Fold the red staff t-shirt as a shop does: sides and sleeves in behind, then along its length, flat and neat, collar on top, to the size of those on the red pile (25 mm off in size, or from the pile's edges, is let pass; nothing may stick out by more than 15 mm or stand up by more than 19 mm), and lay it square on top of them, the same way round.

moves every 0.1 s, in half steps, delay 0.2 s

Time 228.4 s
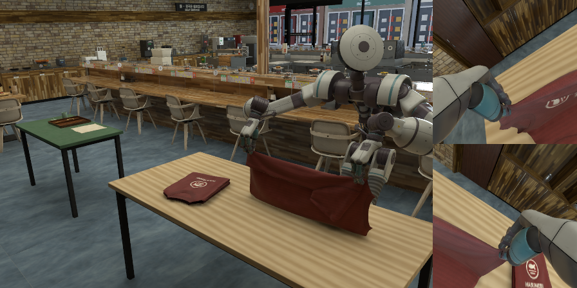C517 R539654712503600504429505430000t522547653i531564655m507563654e556638837 L644654605503600504571495570000t521455654i530436655m507438654e771636617

R515498516 L520498516 B512500500
R515498516 L517498515 B511500500
R516500513 L514500515 B510500500
R513500513 L513500513 B509500500
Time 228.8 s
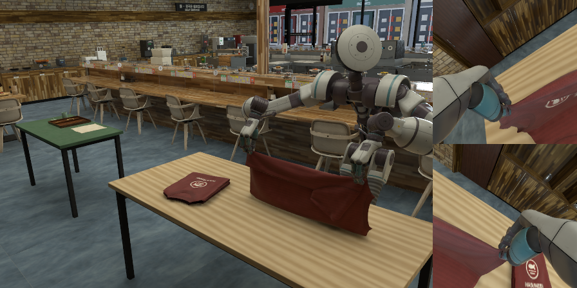C517 R538655711503600504429505430000t522547653i531564655m507563654e553635838 L644654604503600504571495570000t521455654i530436655m507438654e771634615

R512500511 L514500510 B509500499
R509500511 L511500510 B508500500
R508498509 L508500509 B506500500
R507498507 L507500507 B505500500
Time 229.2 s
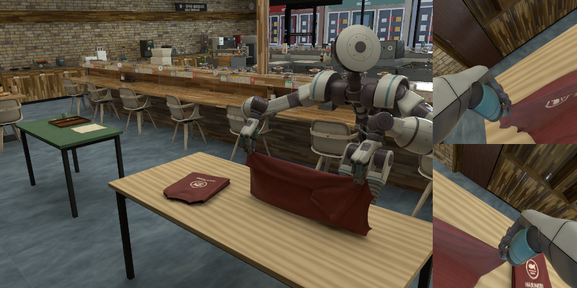C517 R538655711504600504429505430000t522547653i531564655m507563654e551634838 L644654604503600504571495570000t521455654i530436655m507438654e771633613

R507500507 L509498506 B504500500
R506500506 L508498505 B503500500
L504500502 B502500500
L501500502
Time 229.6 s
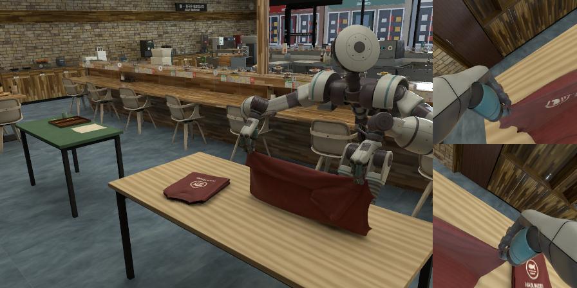C517 R538655711504600504429505430000t522547653i531564655m507563654e550634838 L644654604503600504571495570000t521455654i530436655m507438654e772632612

hold
hold
hold
hold
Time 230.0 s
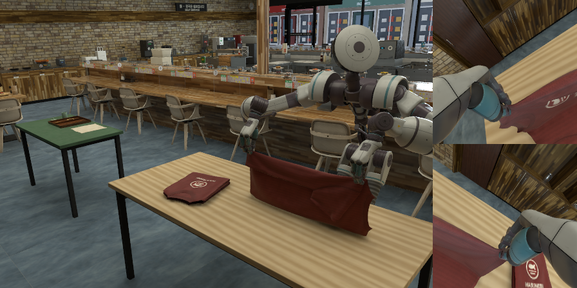C517 R538655711504600504429505430000t522547653i531564655m507563654e550634838 L644654604504600504571495570000t521455654i530436655m507438654e772632612

hold
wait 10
R496504498 L496504498
R494508494 L493508493
R488514489502500499500 L487514487502500499500
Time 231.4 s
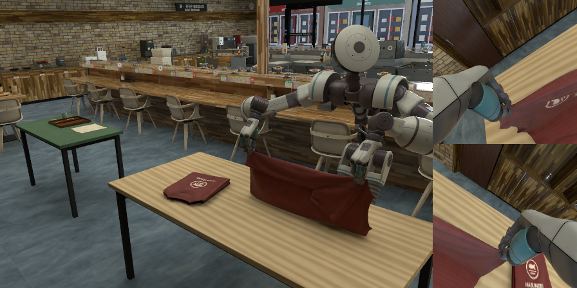C517 R538655711504600504429505430000t522547653i531564655m507563654e550634838 L644655604504600504571495570000t521455654i530436655m507438654e771633612

R484518487 L481518481
R481522481502500496500 L476524478501500497500
R477526479502502496500 L474528474502502496500
R471532474502502496500 L470532472502502496500
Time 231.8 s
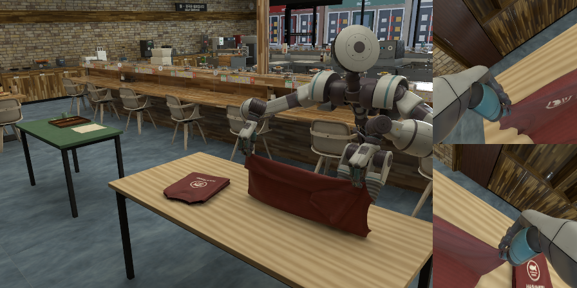C517 R535658708505600505429507430000t522547653i531564655m507563654e550636835 L640659601505600505571493570000t521455654i530436655m507438654e767636611

R468538469503500498500 L465536468502500496500
R465538468505500497500 L464538466504500495500
R465540468504500495500 L464540464505500497500
R465540468504500495500 L465540465503500498500
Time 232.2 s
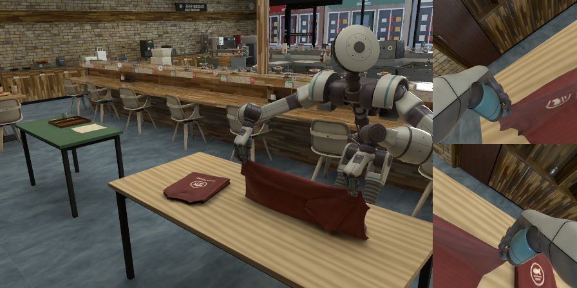C517 R529666702508599508429511431000t522547653i531564655m507563654e549642827 L633666594509599508571488569000t521455654i530436655m507438654e759641611

R467540467503500498500 L465540465502500496500
R465540465503500498500 L465540465502500496500
R465542465505500497500 L464542466504500495500
R463542465504500495500 L465542468504500495500
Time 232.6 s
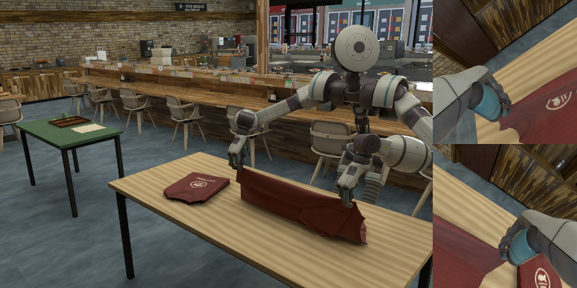C517 R521675695512599511429516431000t522547653i531564655m507563654e549646818 L626675587512599511571484568000t521455654i530436655m507438654e750645610

R464540464504500495500 L465540465502500496500e458508498
R465540465503500498500 L465540465502498496500
R467540467503500498500 L467540467503498498500
R467542467505500497500 L467540467505500497500
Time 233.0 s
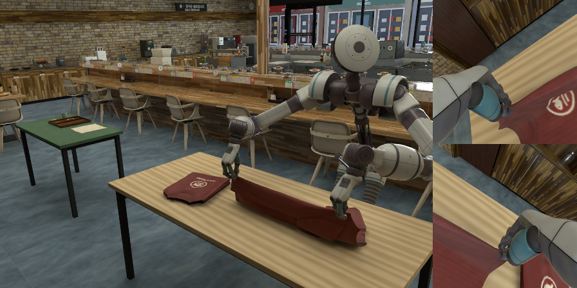C517 R514683688516598515430521432000t522547653i531564655m507563654e548649808 L618683580516598515570479568000t521455654i530437655m507438654e740648610

R463540465505500497500 L465540465504500495500
R463540465504500495500 L463540465504500495500
R464540466504500495500 L463540465504500495500
R465538465505500497500e497498447 L463538465504500495500
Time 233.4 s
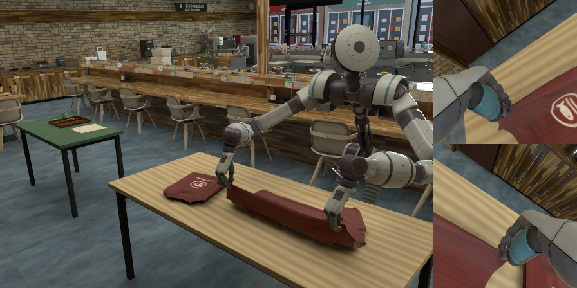C517 R506692681520596518431527433000t522547653i531564655m507563654e548652796 L611692573519596519569473567000t521455654i530437655m507438654e729650611

R465540465507500496500 L465540465504500495500
R463538465506500494500 L465538465504500495500
R464538464504500495500 L464538464506500494500
R464538466505500497500 L463538465506500494500i498528487
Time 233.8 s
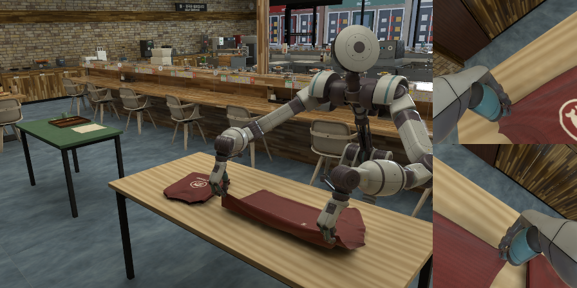C517 R499701673524594523433533434000t522547653i531564655m507563654e548651783 L604701565523594523568467566000t521456654i530437655m507438654e716651612

R464540466507500496500 L463538465503500493500
R463540465507500496500 L464538464503500493500
R464538464507500496500 L464538464504500495500
R467534467507500496500 L467536467504500495500
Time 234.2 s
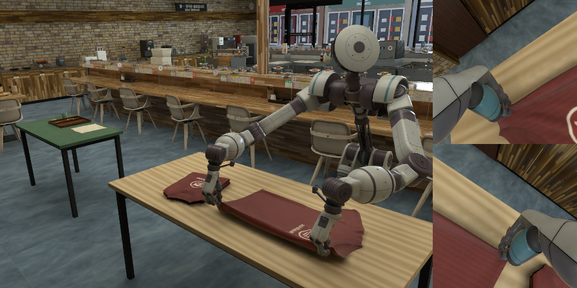C517 R491709666529592527434540436000t522547653i531564655m507563654e550649767 L596709558528592528566460564000t521456654i530437655m507438654e699649614

R471530471504500495500 L470530469504500495500
R476524478503500498500 L476524475504500495500
R481520481503500498500 L480518480501500494500
R486514485 L485514484
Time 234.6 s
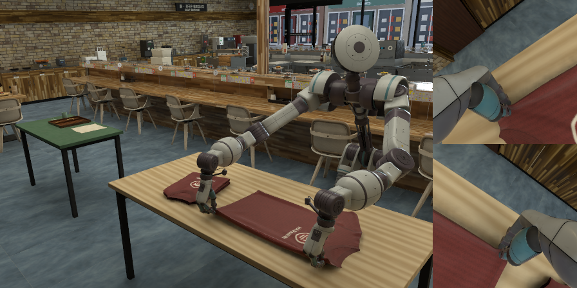C517 R485716660533589531436545438000t522547653i531564655m507563654e552644750 L590716552532589532564454562000t521456654i529437655m507438654e681643617

R488510489503500501500 L490508488499500498500
L496506493
hold
hold
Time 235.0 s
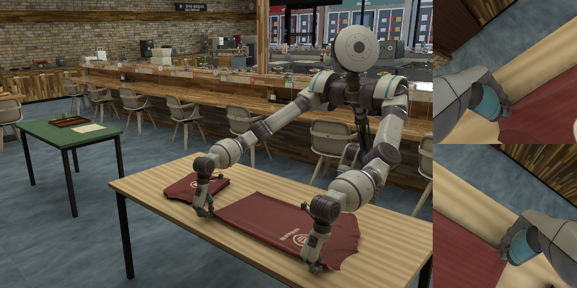C517 R483718658534588533437547439000t522547653i531564655m507563654e555639740 L587718550534588533563453561000t521456654i529437655m507438654e671638620

hold
hold
hold
hold
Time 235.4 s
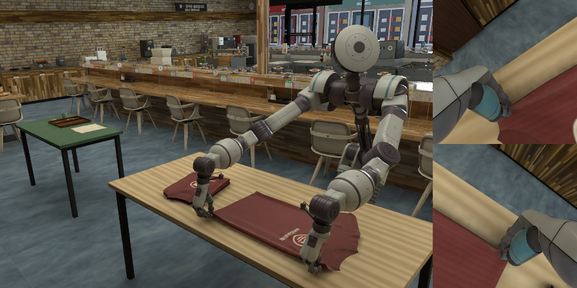C517 R483718658533588533437547439000t522547653i531564655m507563654e555640741 L587718550534588532563453562000t521456654i529437655m507438654e672638620

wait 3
Rt504536483i498475488m500490494 L500498500t505459482i499526488m500510494
R500498500t503521491i498489495m499501498 Lt504475490i500509496m499499498
R499496498t500494499i500513500m498519501 L500496500t501502498i500487500m498481501
R499496498t500476500i500527499m499524501 L500496500t501521499i500475499m499476501
R499496498t500472501i500527499m500520500 L500496500t501526500i500472499m500474500
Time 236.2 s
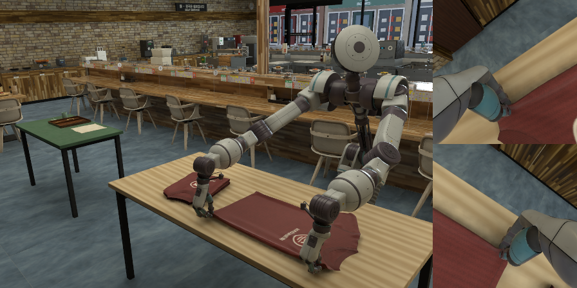C517 R483717658533588533436547439006t521546652i530571655m506574654e554640741 L587717550534588532563453562006t521455652i530430655m506426654e672638620

R500496500t500480501m500515500 L500496500m500484500
R500496500t500494500i500506500 L497496499t500507500i500492500m500493500
R500496500m500504501 L497496499
L498496501t500499500
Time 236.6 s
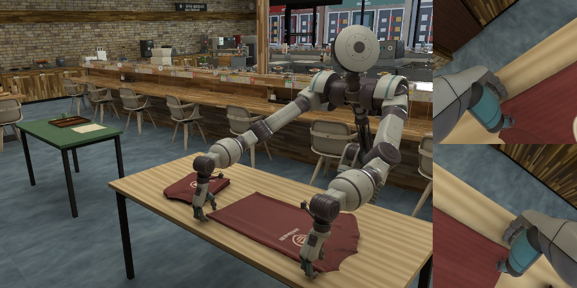C517 R483717658533588533436547439051t521522653i529593654m506592654e554639741 L587717549534588532563453562052t522479653i530407654m506406654e672638619

R500496500 L502496499
R500496500 Li500501500
R499496498 L499496498
R499496498 L498496501
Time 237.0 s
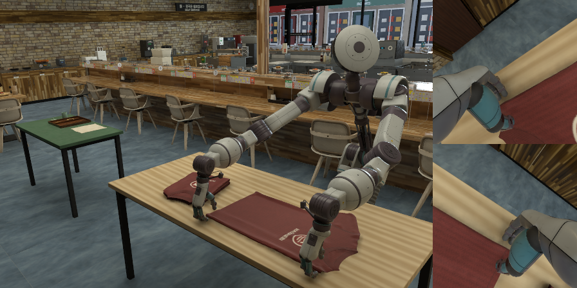C517 R482716658533588533436547439051t521522653i530594654m506593655e554639741 L587716549534588532563453562051t522478653i530407655m506406654e672638619

R500494500 L498494501
R500490500498500501500 L499492498
R499484498497500502500 L499484498498500504500
R499474498495500503500 L497472499496500505500
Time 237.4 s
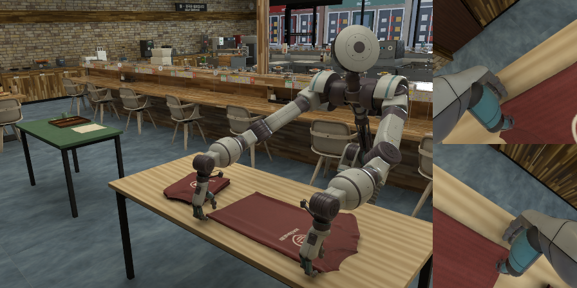C517 R482714657533589532436546438051t521522653i530594654m506593655e554639742 L587714549533589532564454562051t522478653i530407655m506406654e672638619

R499466498494500506500 L500466500494500506500e538504482
R497458499493500507500 L499458498493500507500e545502481
R501456502491500508500 L503456501491500508500
R505454508491500508500 L507454507492500510500
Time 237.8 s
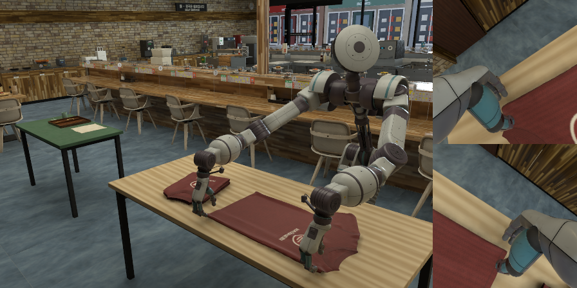C517 R482708656529591529435541436051t521522653i530594654m506593655e551641748 L586708549530591528565459564051t522478653i530407655m506406654e680639616

R512450511491500508500e482508564 L513450513494500509500
R524450522493500507500 L524452522494500509500
R536454534493500507500 L533454533494500509500
R544456543492500505500 L546458544494500509500
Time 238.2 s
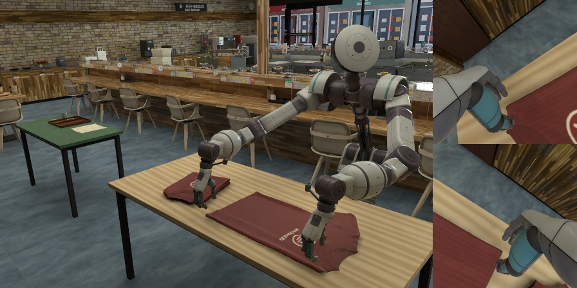C517 R484697659523595523432532434051t521522653i530594654m506593655e548643762 L589697551523595522568468566051t522478653i530407655m506406654e694642612

R551460548490500507500 L551458548494500509500
R553466552492500505500 L555466552494500509500
R555474552493500507500 L555472552494500506500e592510495
R553482549493500507500 L554482551494500506500e586506496
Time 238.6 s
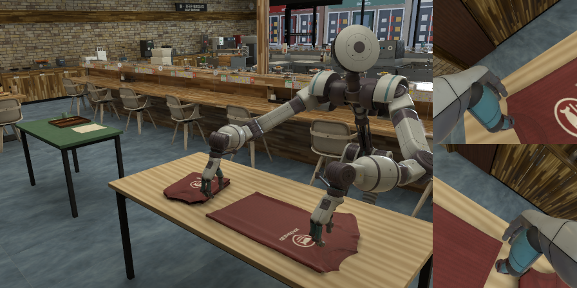C517 R494689669516597516430523432051t521522653i530594654m506593655e547648783 L599689561516597516570477568051t522478653i530407655m506406654e715647610

R551490548493500504500e504506579 L551490548495500508500e580506503
R547496546495500503500e505502571 L548500545497500507500
R546500544495500503500e508502567 L547502543498500504500
R544504543497500502500 L546504544498500504500
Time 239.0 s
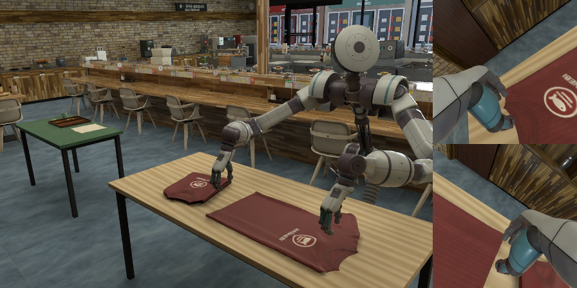C517 R505686679511599511429515431051t521522653i530594654m506593655e547650800 L610686571511599510571485569051t522478653i530407655m506406654e733648610

R544504543497500502500 L544502543496500505500
R547504543495500503500 L546504544498500504500
R548506545495500503500 L548508545498500504500
R547508546495500503500 L548510545496500505500
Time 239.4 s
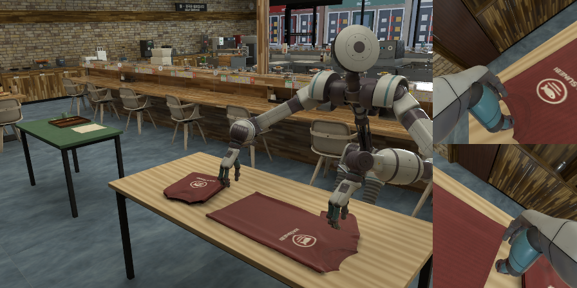C517 R516687689507600507429510431051t521522653i530594654m506593655e550651814 L620687581507600507571490569051t522478653i530407655m506406654e747649612

R547514546495500503500 L548512545496500505500
R548518545496500505500 L548516548498500504500
R548520545498500504500 L547520546497500502500e561486513
R544522543497500502500 L544522543497500502500
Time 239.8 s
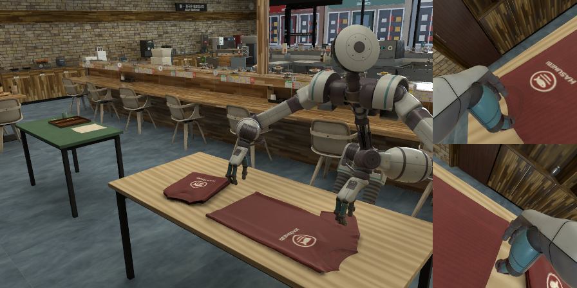C517 R525689697504600503428505430051t521522653i530594654m506593655e554650828 L629689590503600504572495570051t522478653i530407655m506406654e761649615

R540522539497500502500e512482552 L538522537498500504500
R532522531497500502500 L533522533499500503500
R526518526 L526520526498500501500
R519514519498500501500 L521516517498500501500
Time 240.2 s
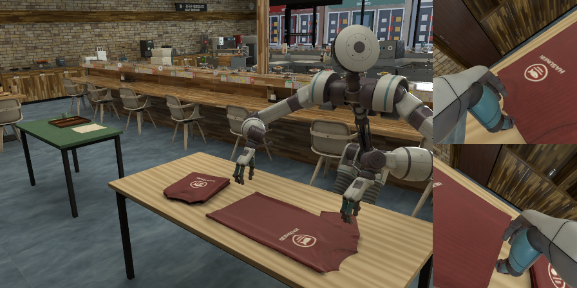C517 R534694706501600500428501430051t521522653i530594654m506593655e557647839 L638694598501600501572499570051t522478653i530407655m506406654e772646618

R515512512 L513512513
R509508506 L507506507
hold
hold
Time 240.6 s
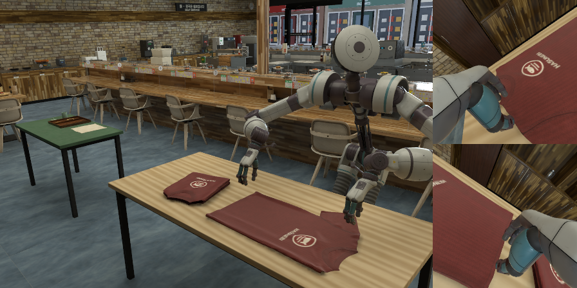C517 R537696708500600500428500430051t521522653i530594654m506593655e558646843 L641696601500600500572500570051t522478653i530407655m506406654e776645620

hold
hold
R497512499 L499510498
R495524496 L497524495
R495540492 L494540494
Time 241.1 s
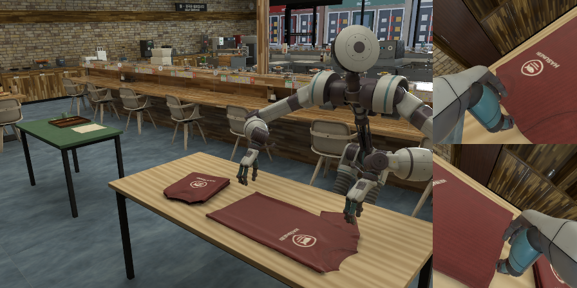C517 R537696708500600500428500430051t521522653i530594654m506593655e558647843 L641696601500600500572500570051t522478653i530407655m506406654e776645620

R493548490 L493548493
R495552492 L494554494
R496550493 L496552493498500501500
R497546495 L495544496
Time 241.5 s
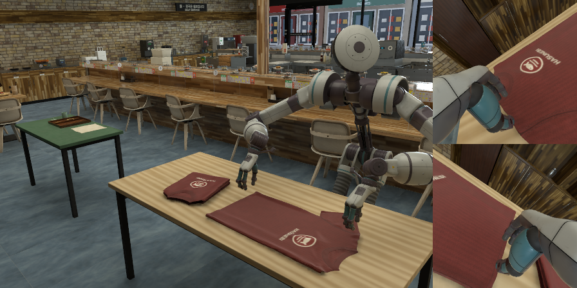C517 R535705707501600500428500430051t521522653i530594654m506593655e560651841 L640705599501600500572499570051t522478653i530407655m506406654e775650622

R498540497 L498540497e496510505
R499536498 L499536498
R500532500 L502532499
R500526500 L501526502
